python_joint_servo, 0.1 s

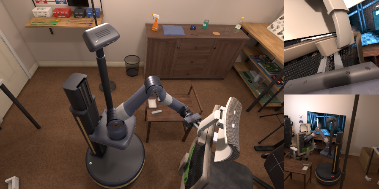R joints -26 46 87 72 -88 -45, 621 34 958, 62 -76 20, -77 -64 0, 16. Torso joints 334. Base. Camera 369 -525 1783, -16 65 -74, 96 27 4
arm.servo_j([-0.447, 0.802, 1.518, 1.256, -1.537, -0.788])
arm.gripper.move(0.016)
torso.move(0.334)
base.move(0.000, 0.000, 0.000)

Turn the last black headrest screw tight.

arm.servo_j([-0.448, 0.805, 1.516, 1.253, -1.542, -0.784])
